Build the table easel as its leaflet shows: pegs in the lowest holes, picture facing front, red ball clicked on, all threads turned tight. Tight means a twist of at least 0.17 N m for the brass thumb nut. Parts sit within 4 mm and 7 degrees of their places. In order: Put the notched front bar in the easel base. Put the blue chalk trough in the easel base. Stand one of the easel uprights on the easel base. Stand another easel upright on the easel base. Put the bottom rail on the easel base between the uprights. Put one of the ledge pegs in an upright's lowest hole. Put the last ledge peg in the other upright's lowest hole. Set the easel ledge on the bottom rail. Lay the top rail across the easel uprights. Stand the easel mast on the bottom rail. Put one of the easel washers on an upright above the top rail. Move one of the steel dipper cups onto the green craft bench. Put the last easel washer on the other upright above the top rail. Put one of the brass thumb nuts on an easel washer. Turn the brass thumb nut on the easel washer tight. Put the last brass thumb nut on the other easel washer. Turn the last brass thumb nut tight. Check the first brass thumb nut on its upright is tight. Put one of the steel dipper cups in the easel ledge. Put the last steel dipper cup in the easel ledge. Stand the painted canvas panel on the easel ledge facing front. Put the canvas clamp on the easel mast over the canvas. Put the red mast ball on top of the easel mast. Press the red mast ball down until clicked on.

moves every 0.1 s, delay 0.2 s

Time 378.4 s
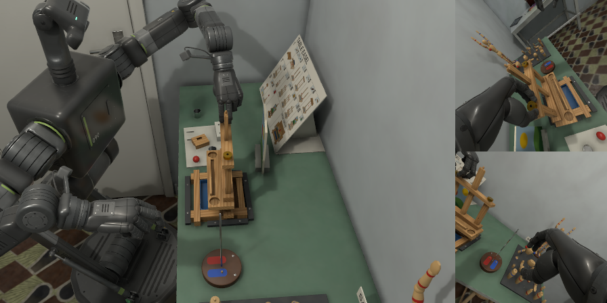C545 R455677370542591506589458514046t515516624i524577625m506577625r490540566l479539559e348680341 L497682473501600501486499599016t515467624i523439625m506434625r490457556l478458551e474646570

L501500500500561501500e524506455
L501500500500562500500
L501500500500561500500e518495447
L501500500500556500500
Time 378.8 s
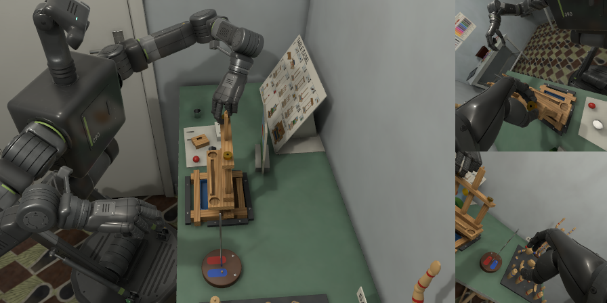C545 R455677370542591506590458514046t515516624i524577625m506577625r490540566l479539559e348680341 L498682474500600500562500579016t515467624i523439625m506434625r490457556l478458551e483653557

L501499500501548500500e509494457
Re501501500 L500500499501544499500e502479464
L500500499501543499500e493454467
L500500500501543499500e484438467
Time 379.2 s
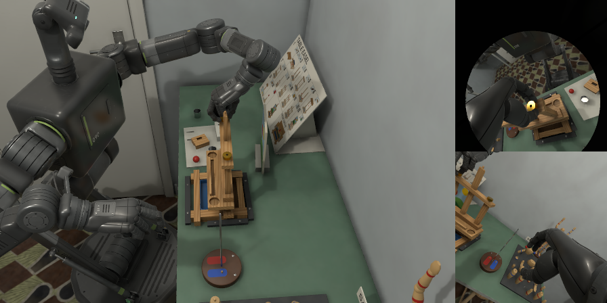C545 R455678370542591506590458514046t515516624i524577625m506577625r490540566l479539559e348680341 L498682474500600499599500516016t515467624i523439625m506434625r490457556l478458551e489652539

L500500501501542499500t498489497e479440466
L501499501501539499500e479452468
L501499501501534499500e483467475
L501500502500521499500
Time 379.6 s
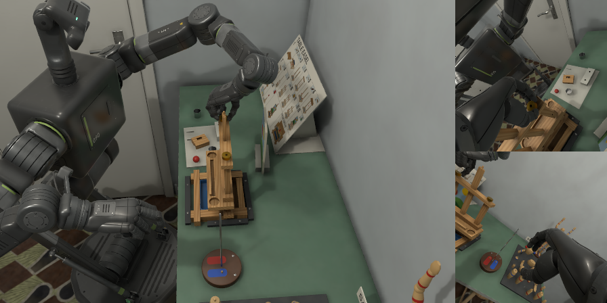C545 R455677370542591506590458514046t515516624i524577625m506577625r490540566l479539559e348681341 L498682473500600500591500459016t515467624i523439625m506434625r490457556l478458551e484633526

L501500502500509500500
hold
hold
hold
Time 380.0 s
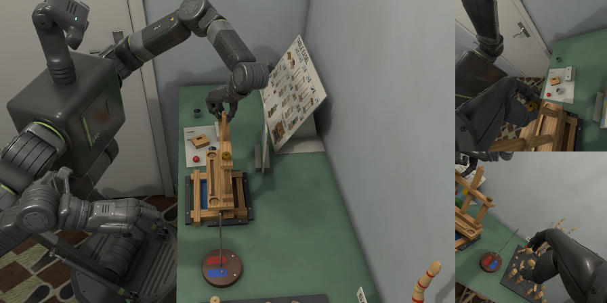C545 R455677370542591506590458514046t515516624i524577625m506577625r490540566l479539559e348680341 L498682473500600500574500433016t514468624i523439625m506434625r490457556l478458551e480625520

hold
Lt500490497m500507498
Lt500495499i500501500m500503499
Lt500501500i500499500m500499500
Lt500501500i500499500
Lt500502500i500498500m500499500
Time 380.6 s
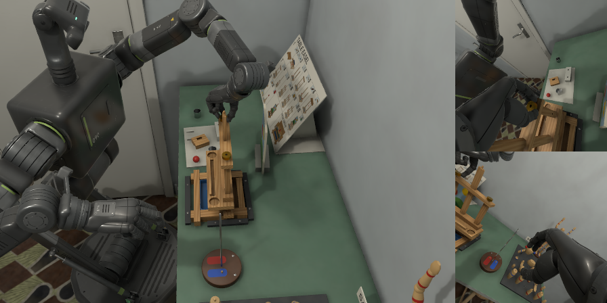C545 R455677370542591506590458514046t515516624i524577625m506577625r490540566l479539559e348680341 L498682473500600500574500432018t514469624i524439625m506433625r490457556l478458551e480625520

Lt500502500i500498500m500498500
Lt500504500i500496500m500496500
Lt500505500i500494500m500496500r500502504l501502502
Lt501505500m500498500l501502506
Lm500501500r500502507l500501504
Li500498500m500502500r500500504l500500502
L499499501500491499500r500500503l500500502e498497501
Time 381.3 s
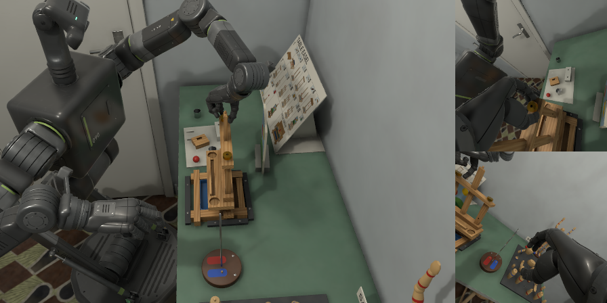C545 R455677370542591506590458514046t515516624i524577625m506577625r490540566l479539559e348680341 L498682473500600500574500432029t514475624i524432625m506428625r490459559l479460554e480626520

L499499502500478499500r500500502
L499499502500470500500r500500502
L499500503499469500500r500500502l501500502
L498500502499469500500e504507520
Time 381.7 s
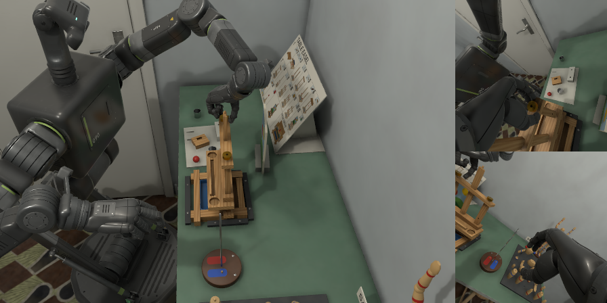C545 R455677370542591506590458514046t515516624i524577625m506577625r490540566l479539559e348681341 L498682473501600500582500442031t515476624i524430625m506430625r490459564l478460557e480625521

L498499502499470500500r500501501e505511524
L498499501500470500500
L499499501500470500500e502510526
L499499501499469500500e503514529
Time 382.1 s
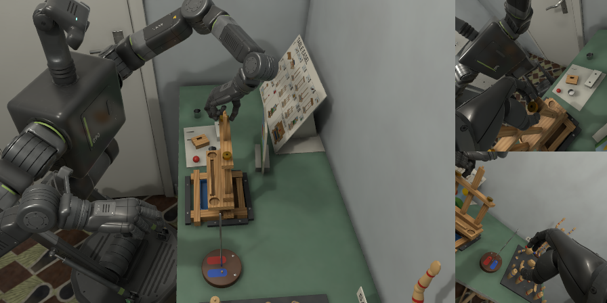C545 R455677370542591506590458514046t515516624i524577625m506577625r490540566l479539559e348681341 L498682473501600500598499481031t515476624i524430625m506430625r490459566l479461559e481628528

L498500502499470500500e502515531
L498500502499462500500e499518539
L498500501499451500500e496523547
L499499500499442500500
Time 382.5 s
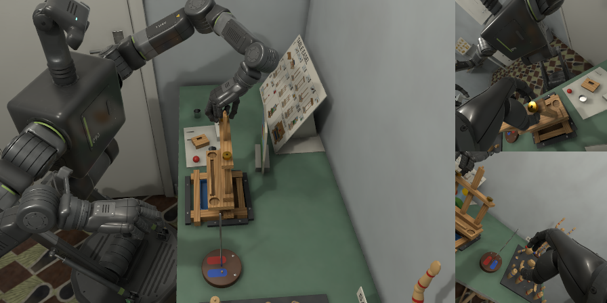C545 R455677370542591506590458514046t515516624i524577625m506577625r490540566l479539559e348681341 L497682473501600500598499522031t515476624i524430625m506430625r490460566l479461559e482632539

L499498500499439500500
L498498500499439500500
L498499499499439500500
L499499499499442500500e470477526
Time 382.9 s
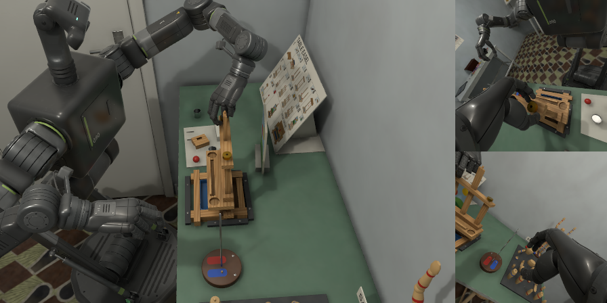C545 R455677370542591506590458514046t515516624i524577625m506577625r490540566l479539559e348681341 L497682473501600501560499580031t515476624i524430625m506430625r490460566l479461559e478638558

L500499499499447500500
L500499500499450500500e472462503
L500499499499453500500
L500499500499456500500
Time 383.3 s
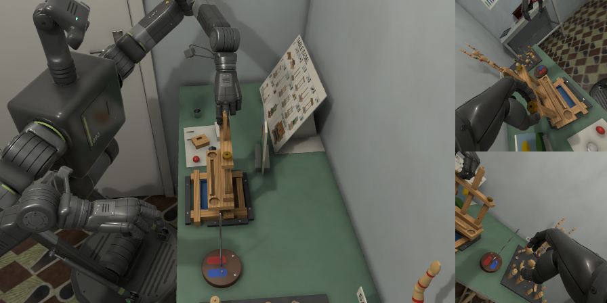C545 R455677370542591506590458514046t515516624i524577625m506577625r490540566l479539559e348681341 L496682473500600501486499599031t515476624i524430625m506430625r490460566l479461559e467630569

L500499500500456500500e482463477
L501499500500455500500e493475475
L502499499500454500500e506488474
L502500499499450500500e517496469
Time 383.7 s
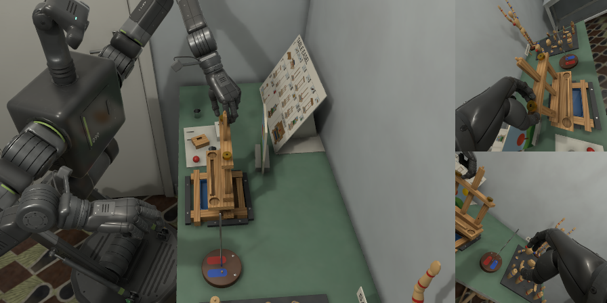C545 R455677370542591506590458514046t515516624i524577625m506577625r490540566l479539559e348681341 L496682473500600500432500574031t515476624i524430625m506430625r490460566l479461559e458615564

L502500500499444500500e519494458
L502500500499441500500e517492448
L502499499500439500500
L501500499500439500500
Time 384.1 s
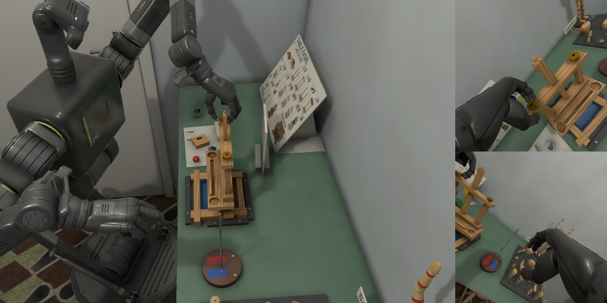C545 R455677370542591506590458514046t515516624i524577625m506577625r490540566l479539559e348681341 L496682472500600500401500516031t515476624i524430625m506430625r490460566l479461559e462611552

L501500500500439500500
L501500501500439500500e501497447
L501500502500439501500m500501500
L501500502500445500500t500499500i500499500
